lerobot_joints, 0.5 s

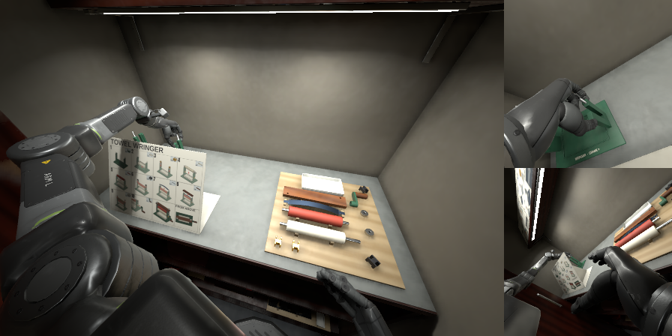R joints -31 12 -2 139 -86 58 -163, 198 -18 182, -28 96 6, 96 27 3, 96, tips 15 -12 123, 21 106 124, 4 106 125, -13 107 122, -28 104 102. L joints 100 85 -101 54 108 -55 -14, 419 725 174, 4 -13 -99, -94 -33 0, 26, tips 13 -21 124, 15 -79 125, 6 -45 63, -10 -42 56, -22 -42 51. Torso joints 389. Base. Head 34 40. Camera 60 58 591, 63 43 -65, 57 -82 1
{"right_j1.pos": -31.4, "right_j2.pos": 12.0, "right_j3.pos": -1.9, "right_j4.pos": 138.6, "right_j5.pos": -85.5, "right_j6.pos": 58.5, "right_j7.pos": -163.0, "right_grip.pos": 100, "right_thumb_x.pos": 15.0, "right_thumb_y.pos": -12.0, "right_thumb_z.pos": 123.1, "right_index_x.pos": 21.1, "right_index_y.pos": 105.6, "right_index_z.pos": 124.2, "right_middle_x.pos": 4.0, "right_middle_y.pos": 106.3, "right_middle_z.pos": 125.3, "right_ring_x.pos": -12.5, "right_ring_y.pos": 106.7, "right_ring_z.pos": 121.6, "right_little_x.pos": -28.1, "right_little_y.pos": 104.4, "right_little_z.pos": 102.2, "left_j1.pos": 99.6, "left_j2.pos": 84.9, "left_j3.pos": -101.3, "left_j4.pos": 53.9, "left_j5.pos": 107.6, "left_j6.pos": -54.5, "left_j7.pos": -14.4, "left_grip.pos": 27, "left_thumb_x.pos": 12.7, "left_thumb_y.pos": -20.6, "left_thumb_z.pos": 124.4, "left_index_x.pos": 14.7, "left_index_y.pos": -78.5, "left_index_z.pos": 125.1, "left_middle_x.pos": 6.0, "left_middle_y.pos": -44.9, "left_middle_z.pos": 62.7, "left_ring_x.pos": -10.4, "left_ring_y.pos": -41.9, "left_ring_z.pos": 56.2, "left_little_x.pos": -22.0, "left_little_y.pos": -42.0, "left_little_z.pos": 50.7, "t1.pos": 389.1, "forward.pos": 0.0, "left.pos": 0.0, "turn_left.pos": 0.0, "pan.pos": 34.5, "tilt.pos": 40.1}

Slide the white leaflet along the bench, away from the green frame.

{"right_j1.pos": -31.0, "right_j2.pos": 11.8, "right_j3.pos": -2.3, "right_j4.pos": 138.4, "right_j5.pos": -86.2, "right_j6.pos": 58.3, "right_j7.pos": -162.5, "right_grip.pos": 100, "right_thumb_x.pos": 14.9, "right_thumb_y.pos": -12.0, "right_thumb_z.pos": 123.1, "right_index_x.pos": 21.1, "right_index_y.pos": 105.6, "right_index_z.pos": 124.2, "right_middle_x.pos": 3.9, "right_middle_y.pos": 106.3, "right_middle_z.pos": 125.3, "right_ring_x.pos": -12.6, "right_ring_y.pos": 106.7, "right_ring_z.pos": 121.6, "right_little_x.pos": -28.2, "right_little_y.pos": 104.3, "right_little_z.pos": 102.2, "left_j1.pos": 99.2, "left_j2.pos": 84.7, "left_j3.pos": -100.8, "left_j4.pos": 54.1, "left_j5.pos": 107.3, "left_j6.pos": -54.7, "left_j7.pos": -13.6, "left_grip.pos": 0, "left_thumb_x.pos": 20.3, "left_thumb_y.pos": -70.9, "left_thumb_z.pos": 103.2, "left_index_x.pos": 21.1, "left_index_y.pos": -33.0, "left_index_z.pos": 110.5, "left_middle_x.pos": 6.0, "left_middle_y.pos": -45.0, "left_middle_z.pos": 62.7, "left_ring_x.pos": -10.4, "left_ring_y.pos": -42.9, "left_ring_z.pos": 55.1, "left_little_x.pos": -21.6, "left_little_y.pos": -42.0, "left_little_z.pos": 50.5, "t1.pos": 389.3, "forward.pos": -0.3, "left.pos": -0.3, "turn_left.pos": -0.2, "pan.pos": 34.5, "tilt.pos": 40.1}
